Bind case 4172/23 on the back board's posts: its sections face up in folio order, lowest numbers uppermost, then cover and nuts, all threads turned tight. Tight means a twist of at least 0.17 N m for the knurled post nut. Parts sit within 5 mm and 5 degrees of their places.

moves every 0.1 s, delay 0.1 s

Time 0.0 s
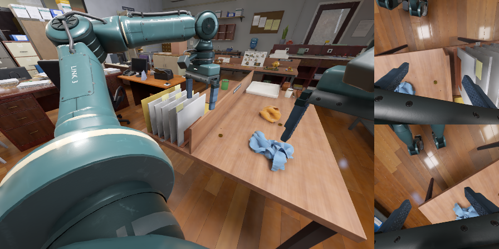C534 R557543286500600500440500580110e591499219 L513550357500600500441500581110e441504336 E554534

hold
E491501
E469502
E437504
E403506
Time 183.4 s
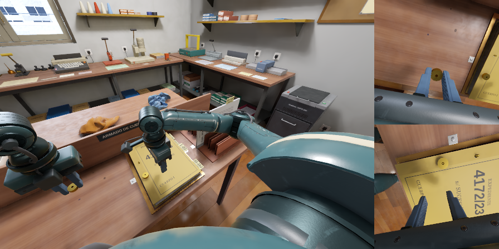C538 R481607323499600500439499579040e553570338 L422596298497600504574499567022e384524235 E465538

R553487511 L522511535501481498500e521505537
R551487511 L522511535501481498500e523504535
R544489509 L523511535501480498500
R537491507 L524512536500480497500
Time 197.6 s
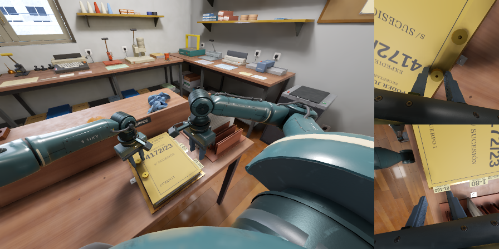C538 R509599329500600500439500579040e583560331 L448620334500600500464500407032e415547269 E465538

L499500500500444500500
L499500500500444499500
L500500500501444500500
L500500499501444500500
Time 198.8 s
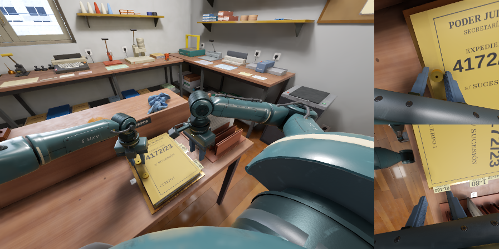C538 R509600329500600500439500579040e584560330 L448621334500600500593500537032e416545269 E465538

L500500500501444500500
L500500500500444500500
L500500500500444499500
L500500500501444499500
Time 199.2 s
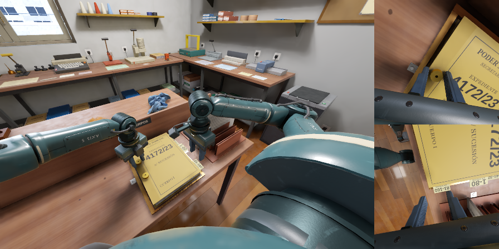C538 R509600329500600500439500579040e584560330 L448621334500600500538500593032e416544270 E465538

L500500500501444500500
L500500500500444500500
L500500500500443500500
Re500500501 L500500500500447500500e503494501
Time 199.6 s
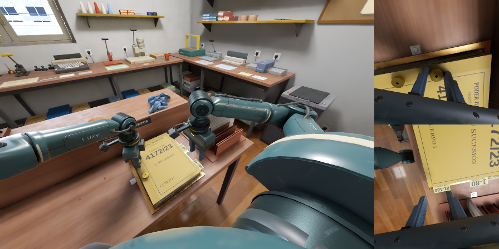C538 R509600329500600500439500579040e584560330 L448621334500600500458500591032e416543270 E465538

L500500500500467500500
L500500500500487499500
L500500500500498500500
L500500500
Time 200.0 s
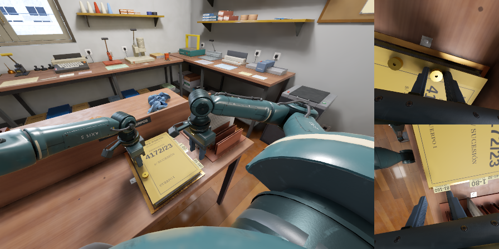C538 R509599329500600500439500579040e584559331 L448620334500600500434500575032e417541270 E465538

L500500500500500500500
L499500500500500500468
hold
L500500500
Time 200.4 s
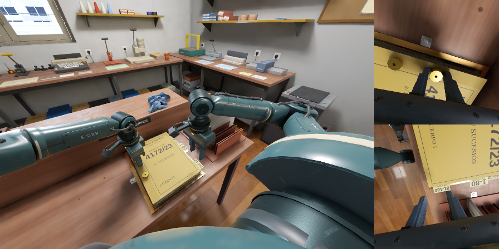C538 R509599329500600500439500579040e584559331 L448621333500600500434500575022e417541270 E465538

hold
L500500501500504500500
L500500501500522500500
L500500501500543500500
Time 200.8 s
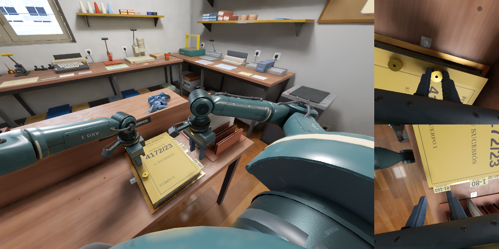C538 R509599329500600500439500579040e584559331 L448621334500600500443500582021e417541270 E465538

L500500501500554500500
L500500500500556500500
L500500500500556500500
L500500500499556501500
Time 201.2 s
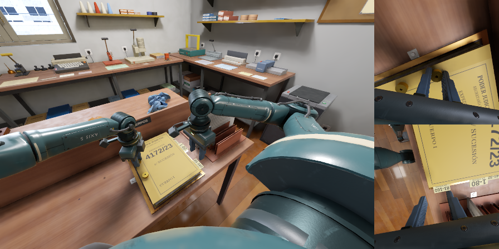C538 R509599329500600500439500579040e584559331 L448621334501600500518500598021e416543269 E465538

L500500500499556501500
L500500500499556501500
L500500500499556501500
L500500500499556501500
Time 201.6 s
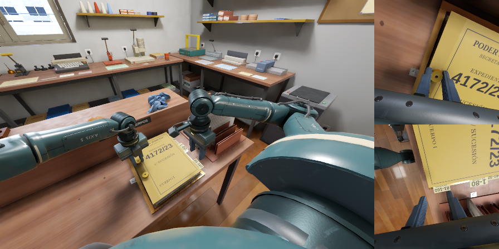C538 R509599329500600500439500579040e584559331 L448621334501600500584499555021e415545269 E465538

L500500500499556501500
L500500500499556501500
L500500500499556501500
L500500500499557501500
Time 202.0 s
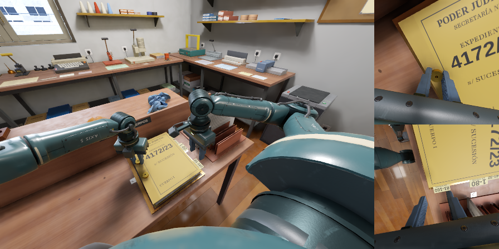C538 R509599329500600500439500579040e584559331 L448621334501600500597499477021e415546269 E465538

L499500500500556501500
L499500500500556501500
L499500500500556501500
L499500500500556501500
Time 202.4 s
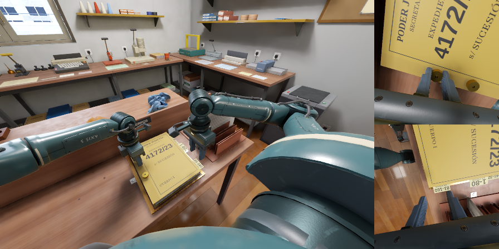C538 R509599329500600500439500579040e583559331 L448621334501600500551499414021e415547269 E465538

L499500500500556502500
L499500500500556502500
L499500500500555501500
L499500500500556501500
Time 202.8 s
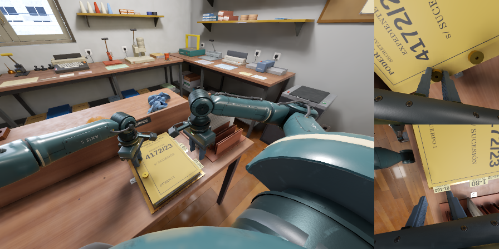C538 R509599329500600500439500579040e583559331 L448621333501600500473500404021e415548269 E465538

L499500500500556501500
L499500501500556501500
L499500501500556501500
L499500501500556501500
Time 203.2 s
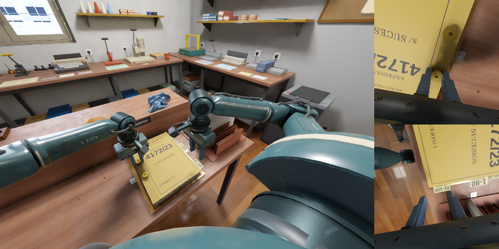C538 R509599329500600500439500579040e584559331 L448621333501600500407501462021e414549269 E465538

L499500501500556501500
L500500501500552501511
L500500501500533501500
L500500501500513501500
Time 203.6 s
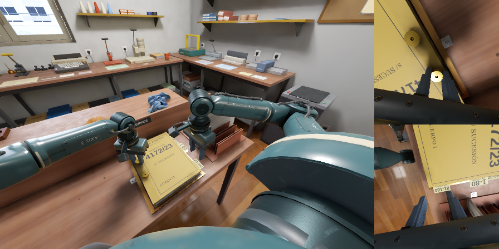C538 R509599329500600500439500579040e584559331 L448621334501600500402501519030e414549269 E465538

hold
L500500500500496501500
L500500500500478500500e502495502
L500500500501457500500
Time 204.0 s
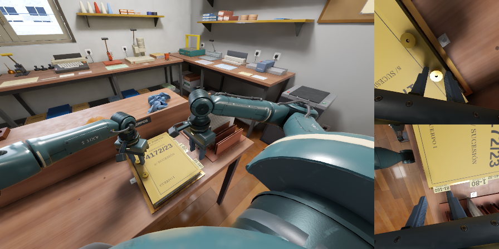C538 R509599329500600500439500579040e584559331 L448621334500600500400500509032e415548269 E465538

L500500500501446500500
L500500499500444500500
L500500500500444499500
L500500501501444499500
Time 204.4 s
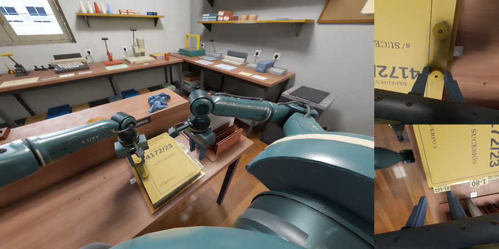C538 R509600329500600500439500579040e584559331 L448621333500600500423500436032e415548269 E465538

L500500500501444500500
L500500500500444500500
L500500500500444500500
L500500500501444500500
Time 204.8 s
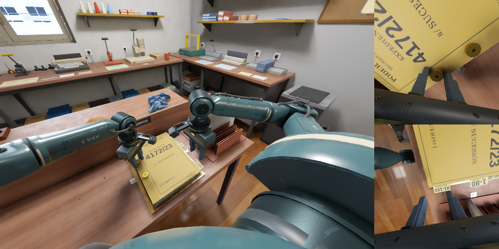C538 R509600329500600500439500579040e584559331 L448621334500600500494500400032e415547269 E465538

L500500500501444500500
L500500500501445499500
L500500500501444499500
L500500500500444500500
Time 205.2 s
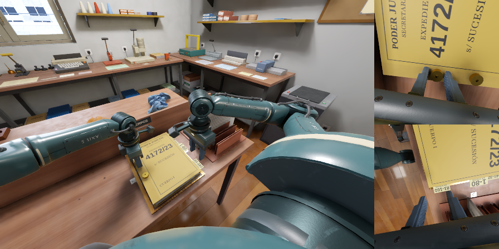C538 R509600329500600500439500579040e584559331 L448621334500600500567500426032e415547269 E465538

L500500500500444500500
L500500500501444500500e501496501
L500500500501443499500
L500500500501444499500
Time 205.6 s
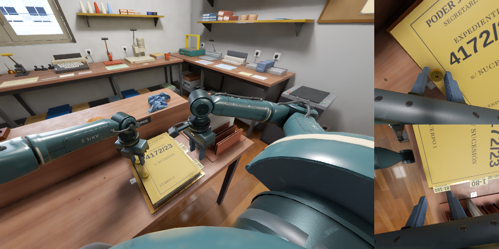C538 R509600329500600500439500579040e584559331 L448621334500600500600500498032e415546269 E465538

L500500500500444500500
L500500500500444500500
L500500500500444500500
L499500500501445500500
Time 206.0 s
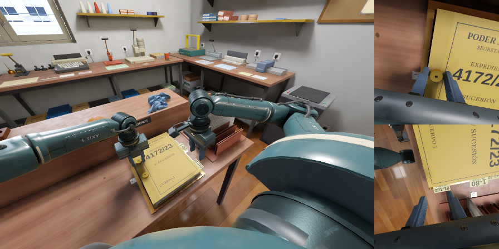C538 R509600329500600500439500579040e584559331 L448621334500600500570500571032e416545270 E465538

L500500500501444500500e501493501
L500500500501444499500
L500500500500443499500
L500500500500445500500
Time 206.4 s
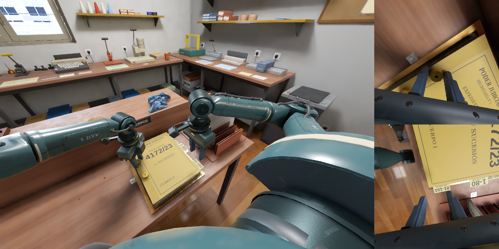C538 R509600329500600500439500579040e584559331 L448621334500600500497500600032e416543270 E465538

L500500500500445500500
L500500500501448500500
L500500500501466500500
L501500500500487500500
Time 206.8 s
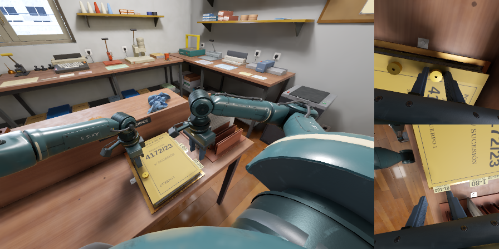C538 R509600329500600500439500579040e584559331 L448621334500600500434500576032e417542270 E465538

hold
hold
L499500500500500500468
hold
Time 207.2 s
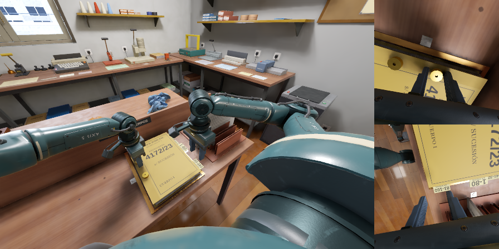C538 R509600329500600500439500579040e584559331 L448621334500600500433500574032e417542270 E465538

L500500500
hold
hold
hold
L500500500500504500500
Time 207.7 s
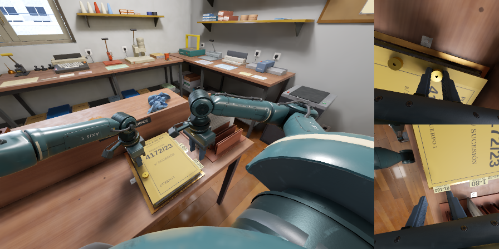C538 R509600329500600500439500579040e584559331 L448621334500600500433500574021e417542270 E465538

L500500500500523500500
L500500500500543500500
L500500500499554500500
L500500500499556500500
